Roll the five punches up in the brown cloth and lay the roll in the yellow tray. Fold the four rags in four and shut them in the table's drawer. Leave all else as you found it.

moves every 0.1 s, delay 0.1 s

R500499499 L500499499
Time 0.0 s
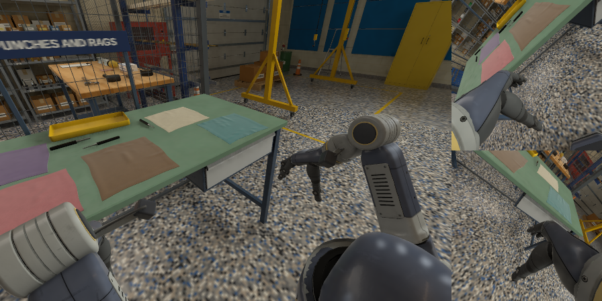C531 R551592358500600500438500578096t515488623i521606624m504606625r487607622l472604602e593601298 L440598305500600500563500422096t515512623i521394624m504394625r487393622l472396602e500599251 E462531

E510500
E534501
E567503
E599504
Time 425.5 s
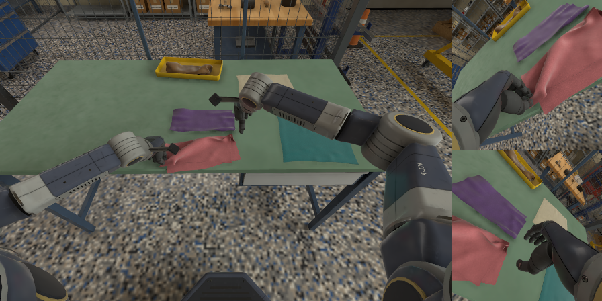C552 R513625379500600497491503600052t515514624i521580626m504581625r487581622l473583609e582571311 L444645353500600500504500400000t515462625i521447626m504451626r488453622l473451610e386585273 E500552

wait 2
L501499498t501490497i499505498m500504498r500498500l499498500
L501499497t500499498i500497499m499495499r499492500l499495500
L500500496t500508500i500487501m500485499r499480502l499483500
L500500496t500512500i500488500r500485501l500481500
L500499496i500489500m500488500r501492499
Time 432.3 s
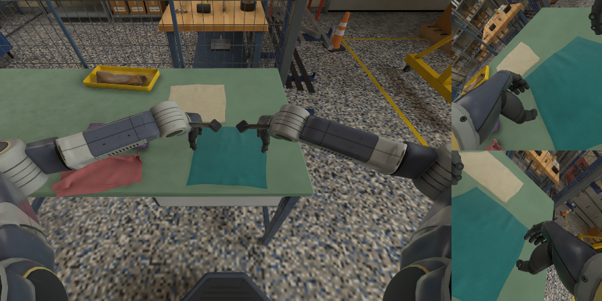C552 R532628359499600504497496600052t515513624i521580626m504581625r487581622l473583609e604576295 L476628362500600504489504401052t515486624i521420625m504420625r488419622l472418610e401576298 E500552

hold
hold
hold
hold
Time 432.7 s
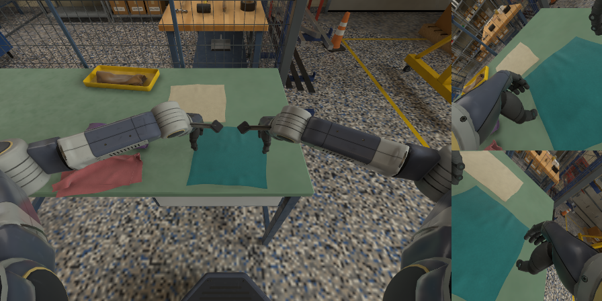C552 R532628359499600503497496600052t515513624i521580626m504581625r487581622l473583609e604576295 L476628362500600503489504401052t515486624i521420625m504420625r488419622l472418610e402576298 E500552

L500499498
hold
L499500499
hold
hold
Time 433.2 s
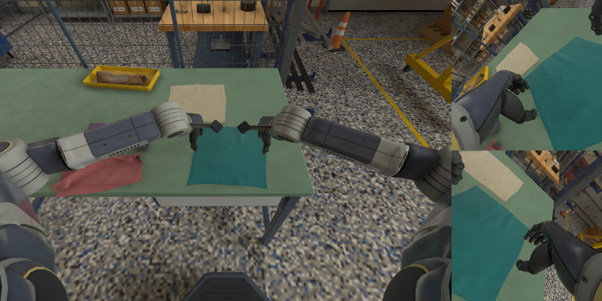C552 R532628359499600503497497600052t515513624i521580626m504581625r487581622l473583609e604576295 L476628362500600504489504401052t515486624i521420625m504420625r488419622l472418610e402576298 E500552

hold
R501508500499500500500t500503500i500499500m500499500r500497500l500497500 L500508501499499500500t500496500i500502500m500501500r500503500l500502500
R501517502498501500500t501510499i500495499m500498499 L500517503498499500500t500490499i500505499m500502499
R500523503498502500500t500504500i500498500m500499500r500498500l500498500e494509502 L501523503498500500500t500496500i500502500m500501500e506507502
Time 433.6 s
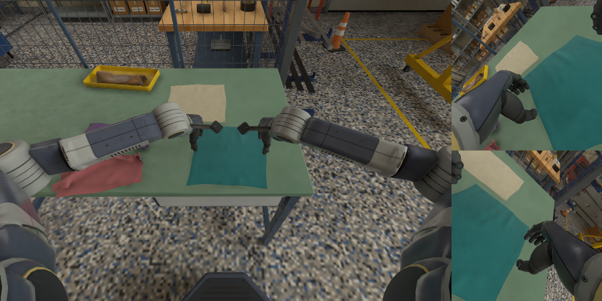C552 R532631360499600502498498600047t515517624i521579625m504580625r487579622l473581609e603578295 L476631363500600502490502401046t515483624i521422625m504421625r488421622l472419610e403578298 E500552

R500524502t500510499i500495500m500497500e495509501 L500525502498500501500t500501500m500502500
R500523500t499496501i500501501m500499501 L500523501
R500520498i500501500 L500520499
R500511498 L500511499
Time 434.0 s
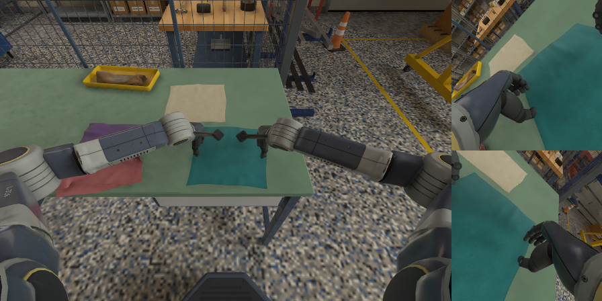C552 R532641361500600501499499600044t515519624i521577626m504578626r487578622l473580609e602582294 L476641363499600500489500401046t515483624i521422625m504422625r488422622l472420610e404582298 E500552

hold
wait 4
R500499500
hold
hold
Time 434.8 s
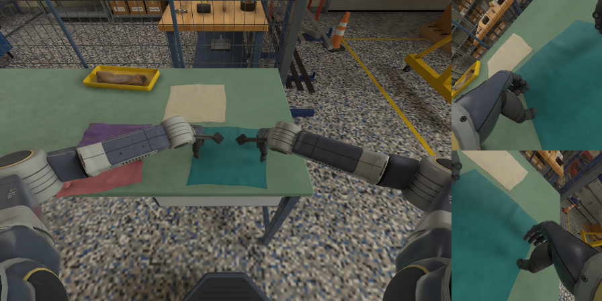C552 R532642361500600501499499600047t514516625i521578625m504578626r487578622l473580609e602583294 L476642363499600500490500401046t515483624i521422625m504423625r488422622l472420610e405582298 E500552

hold
R500502499 L500502499
R500504499 L500504499
R500506499 L500505499
R499506499 L500506499
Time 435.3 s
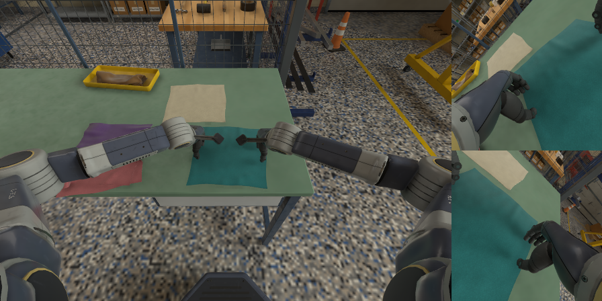C552 R532644361500600501499499600047t514516625i521578625m504578626r487578622l473580609e601584294 L476644363499600500490500401046t515483624i521422625m504423625r488422622l472420610e405583298 E500552

R499506499 L500506499
R500505499 L500505499
hold
Rt501500500
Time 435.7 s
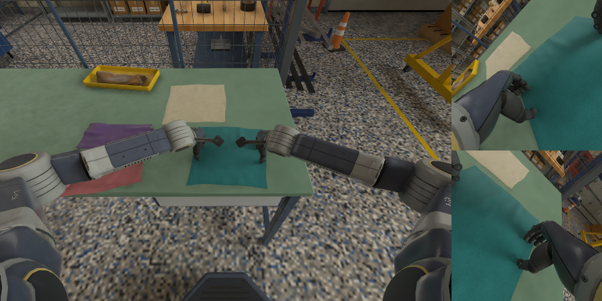C552 R532645361499600501499499600047t514516625i521578625m504578626r487578622l473580609e601585294 L476646364499600500490500401046t515483624i521422625m504423625r488422622l472420610e405585298 E500552

Lt500501500
L499502499m500499501
Rt501504500i500496500m500495500r500496500l500496500 Lt500497500i500504500m500503500r500505500l501503500
Rt501505500i500495500r500495500l500495500 Lt500496500i500505500m500504500l501504500
R500503499i500495500m500495500r500495500l500495500 Lt500496500i500505500m500505500r500506500
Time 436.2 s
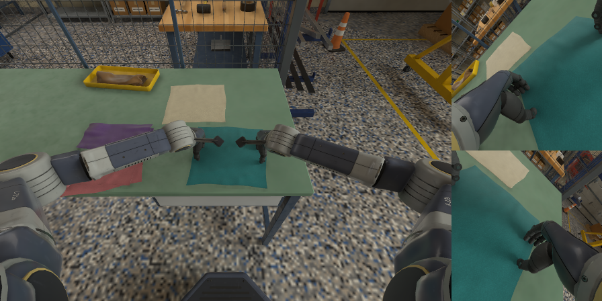C552 R532645361499600501499499600042t515517625i521575625m504574625r487575622l473577609e601585295 L476646364500600501490501401042t515482624i521425625m504425625r488426622l473422610e405585298 E500552

Rt500505500i500495500m500495500r500495500l500495500 Lt500496500i500505500m500504500r500506500l500503500
Rt500505500i500495500m500495500r500495500l500495500 Li500505500m500504500r500506500l500503500
Ri500495500m500495500r500495500l500495500 Lt500496500i500505500m500504500r500506500l500503500
Rt501505500i500495500m500495500r500495500l500495500 L500502499t500496500i500505500m500504500r500506500l500504500
